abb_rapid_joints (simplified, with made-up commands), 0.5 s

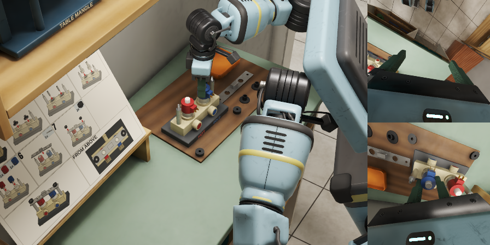R joints 133 41 -91 88 -81 97 -139, 567 -247 113, 0 0 -100, -11 99 0, 33. L joints 150 37 -67 115 131 -113 92, 331 155 300, 0 0 -100, 0 100 0, 110. Torso joints 343. Base. Camera 320 846 1110, 19 -68 -71, -97 -26 -1
T_ROB_R: MoveAbsJ [133.2,41.4,-91.1,88.0,-81.3,97.2,-139.2], v10, fine, tool0;
T_ROB_R: g_MoveTo 33.2;
T_ROB_L: MoveAbsJ [150.3,37.2,-67.1,115.2,131.3,-112.9,91.6], v10, fine, tool0;
T_ROB_L: g_MoveTo 110.0;
Set_torso [343.2];
Set_base [0.0,0.0,0.0];

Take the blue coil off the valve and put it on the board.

T_ROB_R: MoveAbsJ [136.6,40.3,-88.9,85.7,-79.0,101.8,-139.6], v100, fine, tool0;
T_ROB_R: g_MoveTo 30.5;
Set_base [-0.1,-0.2,0.0];
